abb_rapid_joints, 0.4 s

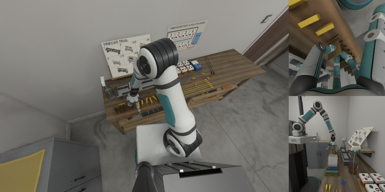R joints -30 34 121 21 23 -93, 432 254 95, -3 14 -99, -24 96 14, 20, tips 0 -18 147, 111 -36 131, 10 14 147, -10 14 147, -111 -36 131. Torso joints 788. Base. Head -5 58. Camera 11 183 891, 52 -5 -85, -9 -100 0
MoveAbsJ [-29.8,34.5,120.9,20.6,23.4,-93.2], vmax, fine, tool0;
g_MoveTo 19.8;
Set_thumb [0.0,-18.2,146.7];
Set_index [110.9,-35.8,131.1];
Set_middle [10.3,14.4,146.7];
Set_ring [-10.3,14.4,146.7];
Set_little [-110.6,-35.5,131.3];
Set_torso [788.2];
Set_base [0.0,0.0,0.0];
Set_head [-5.0,58.2];

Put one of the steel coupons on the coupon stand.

MoveAbsJ [-29.8,34.7,120.9,20.8,23.0,-93.5], vmax, fine, tool0;
g_MoveTo 18.5;
Set_thumb [0.0,-16.1,146.7];
Set_index [113.9,-37.0,128.0];
Set_middle [9.3,13.0,146.7];
Set_ring [-9.3,13.0,146.7];
Set_little [-113.9,-37.0,128.0];
